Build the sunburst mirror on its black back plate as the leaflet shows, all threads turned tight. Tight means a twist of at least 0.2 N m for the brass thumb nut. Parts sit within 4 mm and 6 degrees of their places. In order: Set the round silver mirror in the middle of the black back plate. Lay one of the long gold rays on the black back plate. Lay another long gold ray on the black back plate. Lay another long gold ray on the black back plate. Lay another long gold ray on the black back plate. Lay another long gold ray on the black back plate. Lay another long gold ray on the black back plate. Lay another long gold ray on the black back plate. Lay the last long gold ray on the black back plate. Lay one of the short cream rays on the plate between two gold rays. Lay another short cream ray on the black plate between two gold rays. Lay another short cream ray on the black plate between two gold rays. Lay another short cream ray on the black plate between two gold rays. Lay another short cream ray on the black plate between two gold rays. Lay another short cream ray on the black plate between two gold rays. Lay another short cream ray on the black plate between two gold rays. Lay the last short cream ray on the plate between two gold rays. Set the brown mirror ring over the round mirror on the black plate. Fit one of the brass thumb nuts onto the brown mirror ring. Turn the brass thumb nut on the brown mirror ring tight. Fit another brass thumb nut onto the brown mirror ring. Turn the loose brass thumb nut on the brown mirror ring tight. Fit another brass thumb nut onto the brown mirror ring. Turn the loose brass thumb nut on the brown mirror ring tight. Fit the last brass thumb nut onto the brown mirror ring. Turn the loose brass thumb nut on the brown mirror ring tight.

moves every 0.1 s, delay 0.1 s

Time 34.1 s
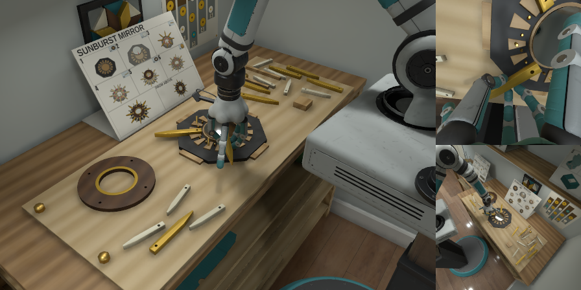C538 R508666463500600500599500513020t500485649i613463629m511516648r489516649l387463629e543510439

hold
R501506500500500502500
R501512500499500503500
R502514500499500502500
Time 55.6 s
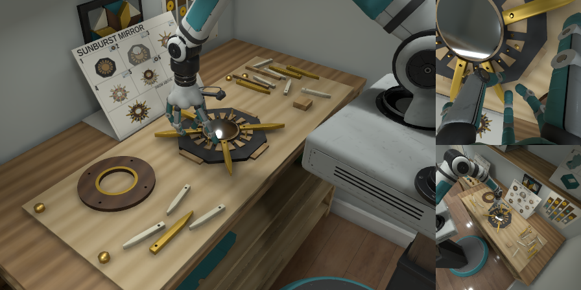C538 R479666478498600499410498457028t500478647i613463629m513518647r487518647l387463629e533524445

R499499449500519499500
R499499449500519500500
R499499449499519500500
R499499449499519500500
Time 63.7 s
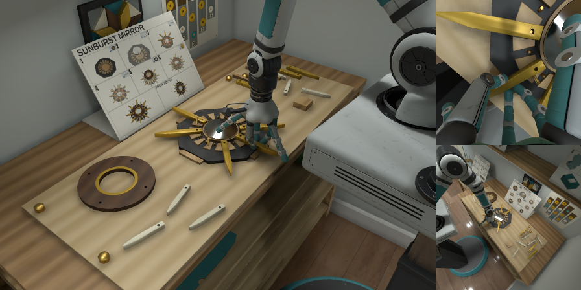C538 R530674473500600498561502579019t500484648i612464630m510515648r490515648l386463628e551514452

hold
hold
hold
Rt500502499m500499499r500499499
Rt500499500m500499500r500499500
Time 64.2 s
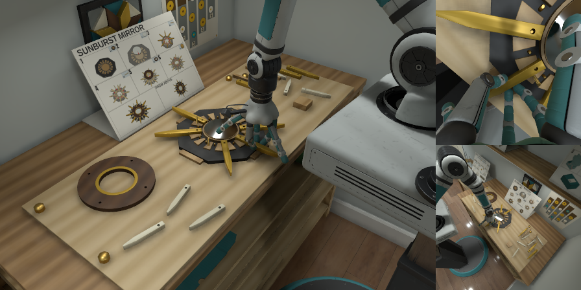C538 R530675473500600498561502579019t500484648i612464630m510515648r490515648l386463628e550515453

Rm500501500r500501500
Rm501501500r499501500
Rt500499500m501501500
Rm501501500r499501500
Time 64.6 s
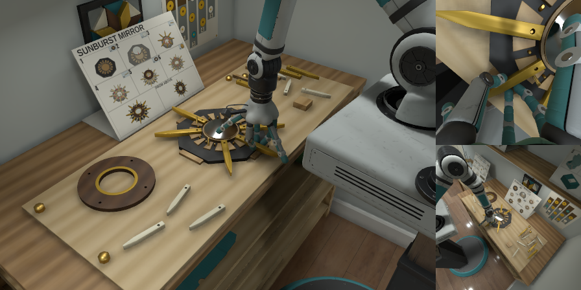C538 R530675473500600498561502579021t500483649i612464630m511516648r490516648l386463628e550515453

Rt500495500m503504500r497504500
Rt500495499m503503499r497503499
Ri501500500m502501499r498501499l501500500
Rt500499498m500499499
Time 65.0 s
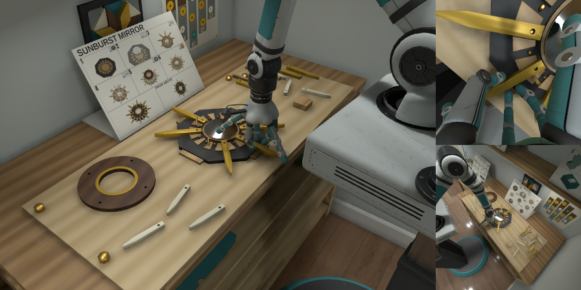C538 R530675473500600498561502579028t500479648i612464630m513518647r487518648l386463628e550515453

Rt500501499r500499499
Rl499500500
hold
hold
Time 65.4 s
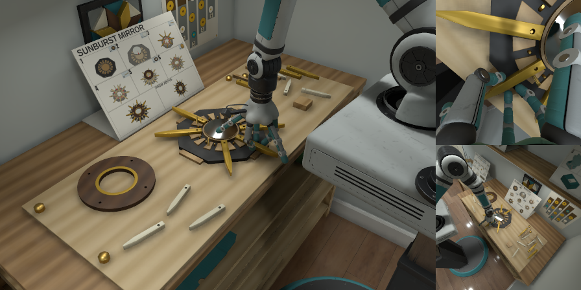C538 R530675473500600498561502579028t500478647i613464629m513518647r487517647l387463628e550515453

hold
hold
R501494501
R501485505
R502483516
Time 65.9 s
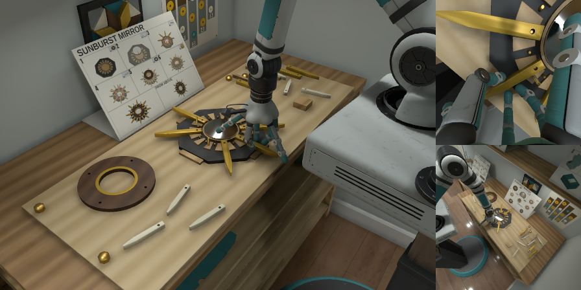C538 R530674474500600498561502579028t500478647i613464629m513518647r487517646l387463629e551514453

R502488532
R502494544
R503498548501499500500
R503499550
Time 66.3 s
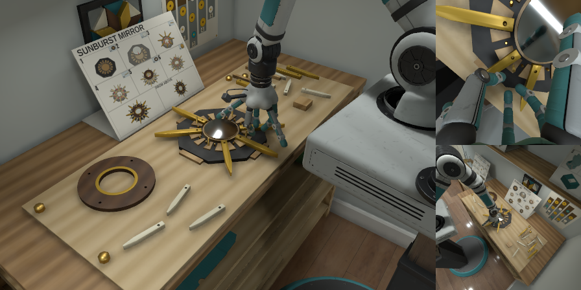C538 R531669486499600497561502579028t500478647i613464629m513518647r487517646l387463629e556513455

R502499550
R502499550
R502499549
R503499549
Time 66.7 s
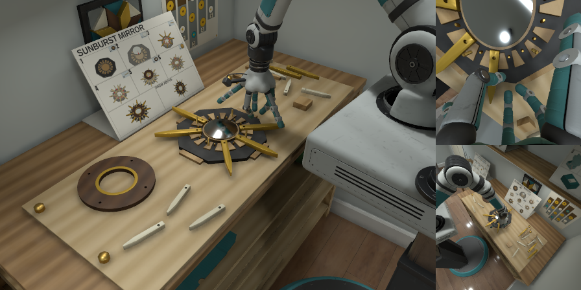C538 R531669509499600498560502580028t500478647i613464629m513518647r487517646l387463629e559519464

R502499549501499500500
R502499549
R502499550
R502499550
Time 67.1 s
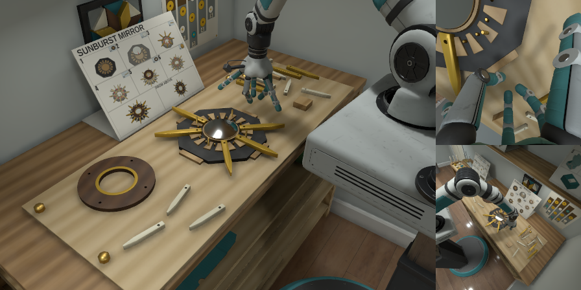C538 R532669531500600498560502580028t500478647i613464629m513518647r487517646l387463629e561529472

R502499549501500500500
R502500548502499500500
R502501546
R502503539
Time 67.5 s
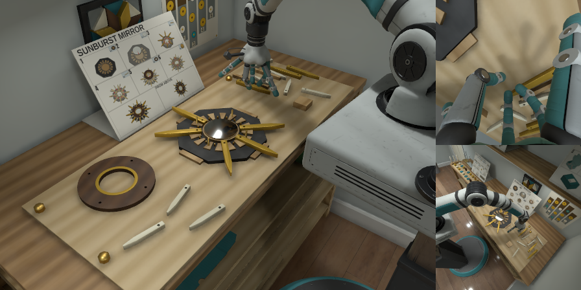C538 R533669553500600499559501580028t500478647i613464629m513518647r487517646l387463629e563542480

R502507529
R501507518
R500503507
hold
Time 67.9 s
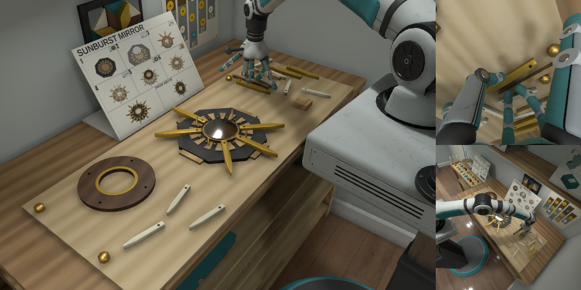C538 R533672567500600499559501581028t500478647i613464629m513518647r487517646l387463629e564557484

hold
hold
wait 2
R500499498
hold
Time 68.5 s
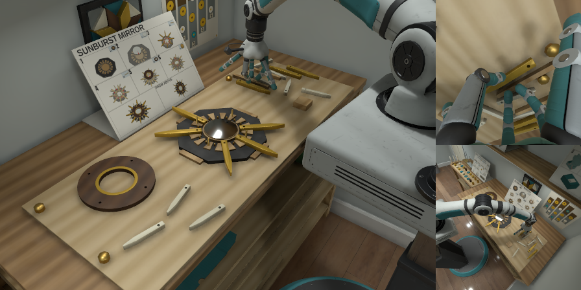C538 R533672567500600500559500581028t500478647i613464629m513518647r487517646l387463629e564558484

hold
hold
R500505499
R500512498500499500500
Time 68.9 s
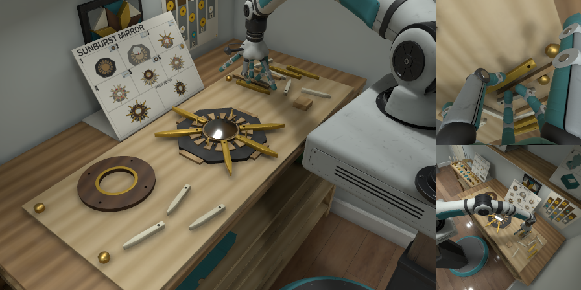C538 R533672567500600500559500581028t500478647i613464629m513518647r487517646l387463629e564557484

R500513498
R500509498
R498504496
R497501494
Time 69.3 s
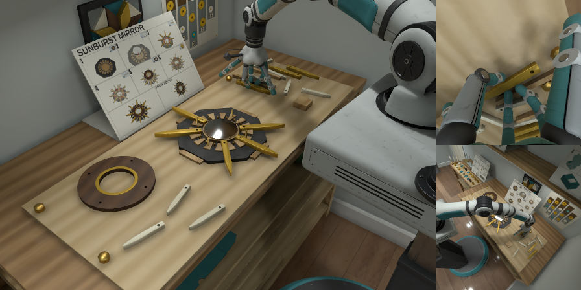C538 R533677566500600500558500581028t500478647i613464629m513518647r487518646l387463629e564561485

R496499494
R497499494
R499498498
R502499501
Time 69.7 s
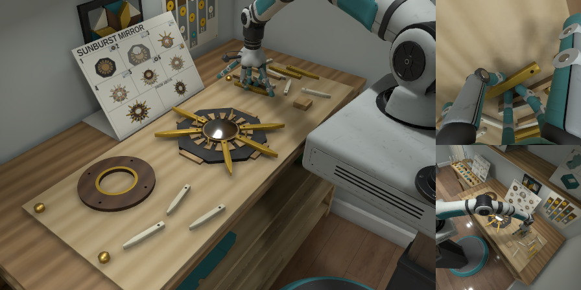C538 R531678564500600500558500581028t500478647i613464629m513518647r487518646l387463629e563560484

R503501501
R501503500
hold
hold
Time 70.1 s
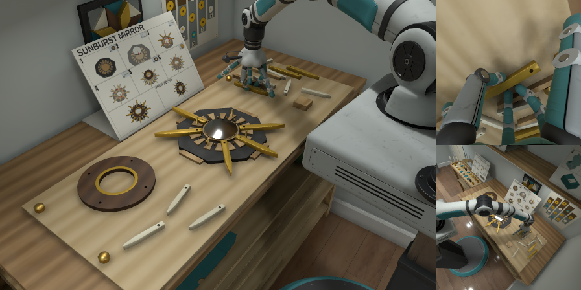C538 R532679565500600500558500581028t500478647i613464629m513518647r487518646l387463629e563561484

R501499499
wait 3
Rt500504500m499498500r502498500
hold
Rt500504500m499498500
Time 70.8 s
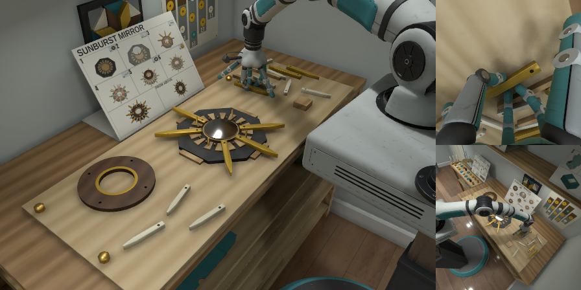C538 R532679565500600500558500581025t500481647i613464629m512517647r488517647l387463629e563561484

Rt500504500m499498500r501498500
Rt500504500m499498500r501498500
Rt500504499m499498500
Rt500504499m498498500r501498500
hold
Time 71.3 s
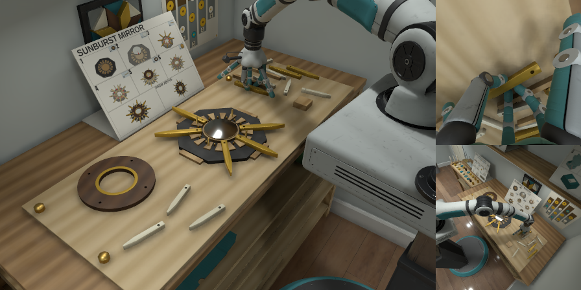C538 R532679565500600500558500581020t500484648i613464629m511516648r489515647l387463629e563561484

hold
Rm499498500r501498500
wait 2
R500489497500492500500
R499478494500483500500
R497471486500475500500
R496471476500470500500
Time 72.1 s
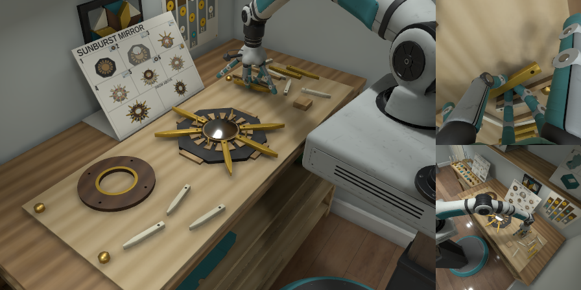C538 R531674564500600500548500588020t500485648i613464629m510516648r489515648l387463629e563557484

R495476468500468500500
R494484462500468500500
R493491459500468500500
R493495459500467500500
